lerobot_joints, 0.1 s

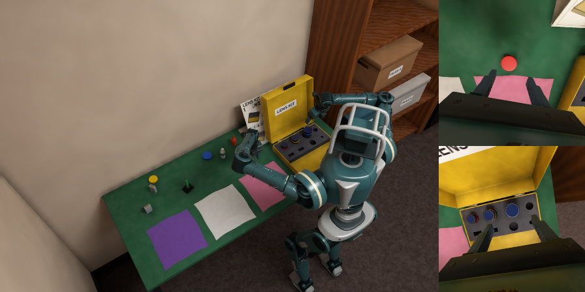R joints 91 54 -85 114 78 -87 60, 475 -217 205, 30 0 -95, 0 -100 0, 80. L joints 99 32 -119 86 100 -67 37, 518 183 79, 1 1 -100, -22 -98 -1, 64. Torso joints 432. Base. Camera -551 927 1764, 57 -29 -77, -52 -85 -7
{"right_j1.pos": 91.5, "right_j2.pos": 53.9, "right_j3.pos": -85.0, "right_j4.pos": 114.4, "right_j5.pos": 78.2, "right_j6.pos": -86.7, "right_j7.pos": 60.3, "right_grip.pos": 73, "left_j1.pos": 99.1, "left_j2.pos": 32.2, "left_j3.pos": -118.8, "left_j4.pos": 85.5, "left_j5.pos": 99.5, "left_j6.pos": -67.1, "left_j7.pos": 37.0, "left_grip.pos": 58, "t1.pos": 432.5, "forward.pos": 0.0, "left.pos": 0.0, "turn_left.pos": 0.0}

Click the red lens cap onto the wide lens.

{"right_j1.pos": 91.5, "right_j2.pos": 54.0, "right_j3.pos": -84.9, "right_j4.pos": 114.5, "right_j5.pos": 78.2, "right_j6.pos": -86.7, "right_j7.pos": 60.3, "right_grip.pos": 73, "left_j1.pos": 96.2, "left_j2.pos": 31.0, "left_j3.pos": -118.6, "left_j4.pos": 81.1, "left_j5.pos": 99.6, "left_j6.pos": -66.6, "left_j7.pos": 33.4, "left_grip.pos": 58, "t1.pos": 432.5, "forward.pos": 0.0, "left.pos": 0.1, "turn_left.pos": 0.0}
